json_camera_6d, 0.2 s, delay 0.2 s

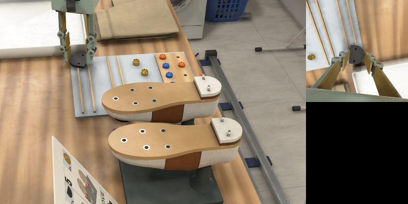R -230 -146 1523, -5 78 62, -99 -14 10, 54. Base. Camera 1737, 5 -78 -62
{"arm": {"position": [-0.230, -0.146, 1.523], "rotation": [-0.160, 0.607, -0.779, -0.986, -0.136, 0.096], "gripper": 0.054}, "base": [0.000, 0.000, 0.000]}

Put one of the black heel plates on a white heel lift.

{"arm": {"position": [-0.191, -0.168, 1.463], "rotation": [-0.384, 0.558, -0.736, -0.923, -0.268, 0.277], "gripper": 0.046}, "base": [0.000, 0.000, 0.000]}
